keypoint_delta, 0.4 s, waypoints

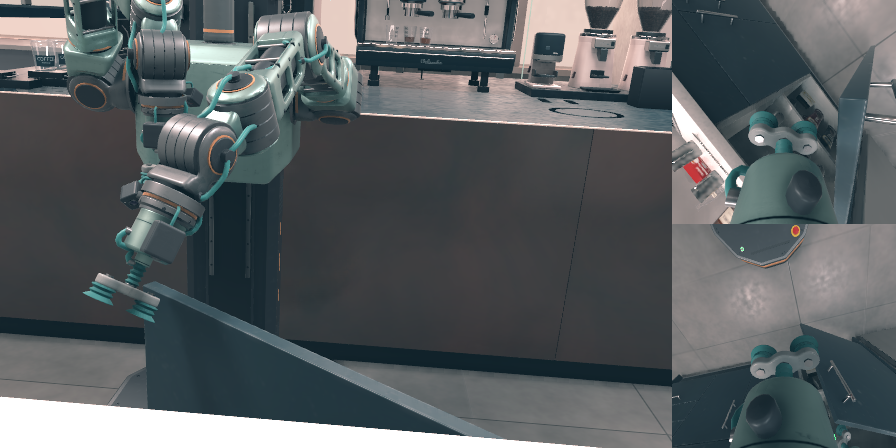R -250 254 983, 0 100 0, 100 0 -7, 40. L -211 301 630, -35 82 -45, 79 52 32, 40. Camera 1180, 2 30 95, 100 -5 0

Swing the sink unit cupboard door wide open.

R500500501 L587514612532507512519527522
